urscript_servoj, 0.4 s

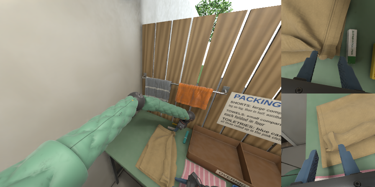R joints 29 66 -77 134 -142 23 4, 444 -122 87, 28 76 -59, 94 -34 0, 40. L joints 85 -4 -118 62 -96 79 -40, 865 -150 102, 13 35 -93, 94 -35 0, 40. Torso joints 831. Base. Camera 153 15 820, 86 22 -46, 25 -97 -1
servoj([0.5026, 1.1461, -1.3496, 2.3328, -2.4800, 0.3929, 0.0687]) # right
rq_move(163) # right
servoj([1.4913, -0.0668, -2.0591, 1.0824, -1.6837, 1.3816, -0.7043]) # left
rq_move(162) # left
set_torso([0.831])
set_base([0.000, 0.000, 0.0000])

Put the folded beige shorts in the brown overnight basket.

servoj([0.5184, 1.1673, -1.3476, 2.3604, -2.4649, 0.4319, 0.0713]) # right
servoj([1.5008, -0.0493, -2.0398, 1.1054, -1.6717, 1.3733, -0.7065]) # left
set_base([0.000, 0.000, 0.0002])
